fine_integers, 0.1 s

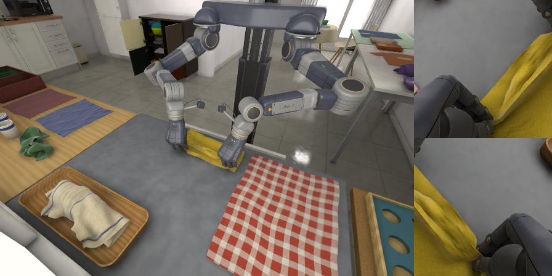R 494 -101 819, -34 0 -94, 90 29 -33, 0, tips 16 42 126, 23 52 126, 5 48 126, -13 47 121, -27 49 110. L 486 93 821, -34 0 -94, -90 28 32, 0, tips 14 -40 125, 20 -53 126, 4 -51 127, -13 -47 122, -28 -49 109. Base. Camera 991 249 1364, -69 -34 -64, -45 89 1
49391,-10147,81950,-16996,-22799,2965,0,1604,4201,12575,2350,5204,12621,456,4753,12588,-1283,4727,12117,-2711,4900,10964,48551,9269,82079,17089,-22802,-2922,0,1408,-4011,12524,1988,-5290,12629,372,-5057,12682,-1292,-4691,12206,-2759,-4922,10935,0,0,0

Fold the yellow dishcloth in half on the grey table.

49447,-10370,82007,-17039,-22789,2967,393,1496,3250,12423,2237,6265,12523,402,6260,12583,-1333,6310,12224,-2866,6622,11012,48480,9431,82041,17076,-22769,-3044,656,1520,-3171,12421,2105,-6305,12583,367,-6465,12630,-1343,-6526,12353,-2867,-6755,10994,2,1,3
